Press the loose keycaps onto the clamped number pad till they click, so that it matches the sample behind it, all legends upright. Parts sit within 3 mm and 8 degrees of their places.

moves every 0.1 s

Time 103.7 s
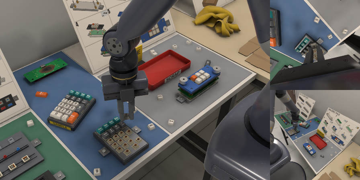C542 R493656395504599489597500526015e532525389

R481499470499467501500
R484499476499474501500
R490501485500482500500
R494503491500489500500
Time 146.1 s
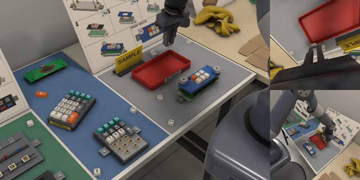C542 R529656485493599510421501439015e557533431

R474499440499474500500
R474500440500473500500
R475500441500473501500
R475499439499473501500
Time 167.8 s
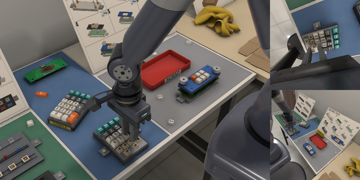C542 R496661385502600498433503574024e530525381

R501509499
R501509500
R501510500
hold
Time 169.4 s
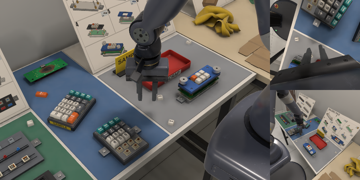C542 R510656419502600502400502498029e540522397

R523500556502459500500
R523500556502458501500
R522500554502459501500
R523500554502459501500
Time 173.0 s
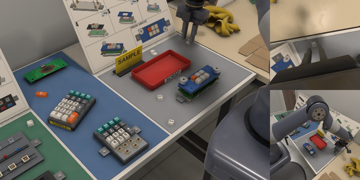C542 R552666509492599490575500434026e569552452

R501509499500501500497
R501506499
R500503500501500500497
hold
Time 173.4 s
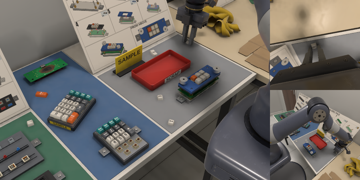C542 R552668509492599491575500434020e569554453

R500500499500500500497
hold
R501499499500500500497
hold
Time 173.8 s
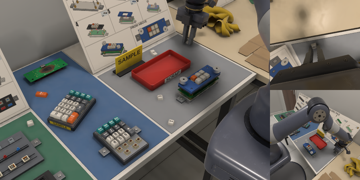C542 R552668509492599491575500434016e569554453

hold
R500497499500500500496
R500493499
R499485497
R497478492500500500505
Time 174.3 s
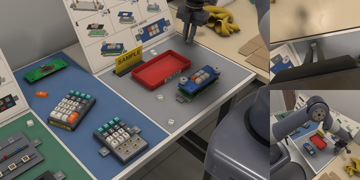C542 R552665509492599491575500434016e569552451

R492475481
R486478469500501500500
R480485456
R476492447500501500500
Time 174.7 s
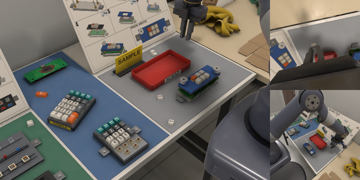C542 R546657496492599491574500433015e566540442

R474497443500502500500
R474498442
R475499443499501500500
R475499443499501501500
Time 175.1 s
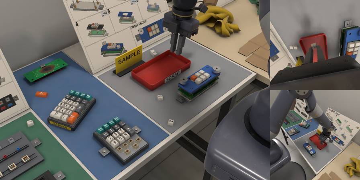C542 R534656471492599492573500431015e560531430

R475499444499502501500
R475499444
R474499443500501500500
R474499444500502500500
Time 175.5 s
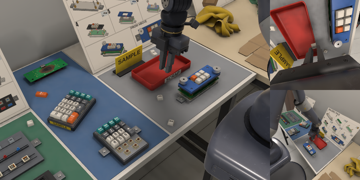C542 R523656447492599492571500430015e553525418

R474499443
R475499444
R475499444500501501500
R474499445500502501500
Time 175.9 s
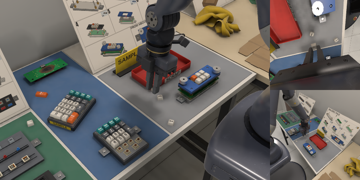C542 R512656422491599492570500428015e545522404

R473499444499502500500
R474499445
R474500444499501501500
R475500446499502501500
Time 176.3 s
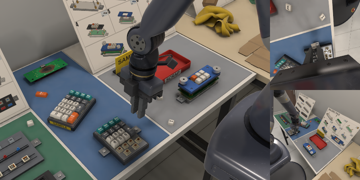C542 R500656397491599492568500427015e538521390

R478499454
R481499463
R487501475
R493502485500501501500
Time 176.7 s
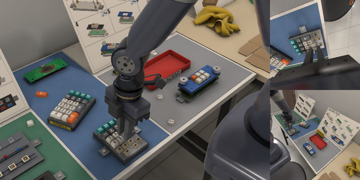C542 R492656381491599492567500426015e534523380

R497504493
R499506498500500500500
R500506501
hold
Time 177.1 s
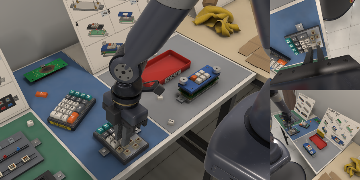C542 R491659379491599492566500425015e532524379

R501501501
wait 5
R501499501
hold
hold
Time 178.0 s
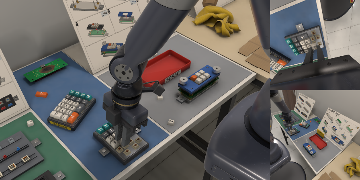C542 R491659379491599492566500425015e532524380

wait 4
R501502500
R501504500
R501505500
R501504500
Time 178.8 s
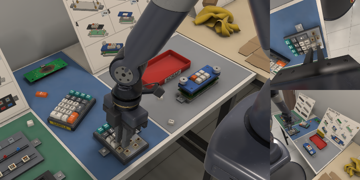C542 R491661379491599492566500425015e530525380

R501503500
R501502500
hold
R500500501
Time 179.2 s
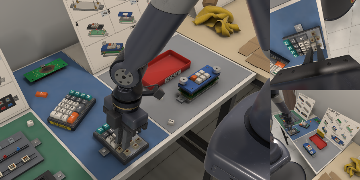C542 R491662379491599492566500425015e529526380

hold
hold
R501500500499500500510
R501500500499500500509
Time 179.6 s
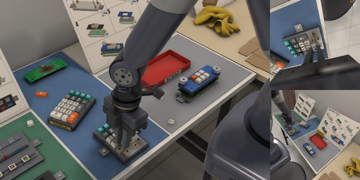C542 R491662379491599491566499425019e529526380

hold
hold
R500500502501500500500
R501497500502500497500
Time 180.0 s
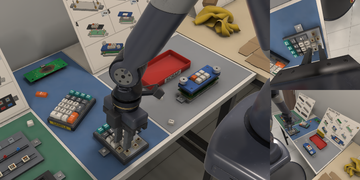C542 R491662379492599492566500425024e529526380

R501493500502500495500
R501494500502500496500
hold
hold
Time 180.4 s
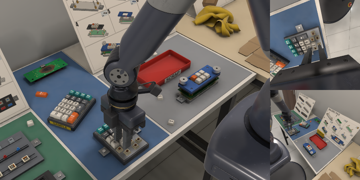C542 R491660379497600495566498425024e530526379

hold
R510500499502500497500
R517501497503500494500
R513504497
R505508498
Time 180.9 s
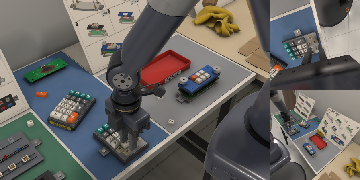C542 R496661378502600497566497425024e530526377

R502509500
R501509500
R501510500
hold
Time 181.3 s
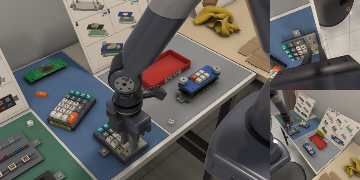C542 R496662378501600498566498425024e529526377

hold
R501502500499500498504
R501496500
R501494503499499500500
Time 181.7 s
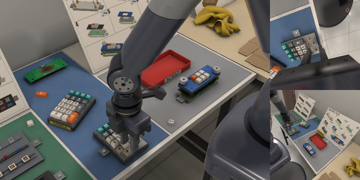C542 R496661378502600498566497425028e529526377

R504493507499496501500
R509491517499490501500
R514489528499484501500
R519490540498478502500
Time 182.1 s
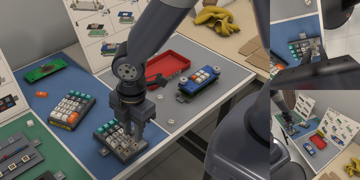C542 R499658385501600497576497435028e534523381

R524493548497474503500
R526496552497471503500
R526498553498470502500
R526500553498471502500
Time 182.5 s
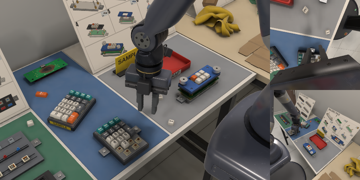C542 R510656407499600492596498472028e541521395

R524501550497472502500
R521506544497476501500
R517511535498481500500
R512515524499486500500
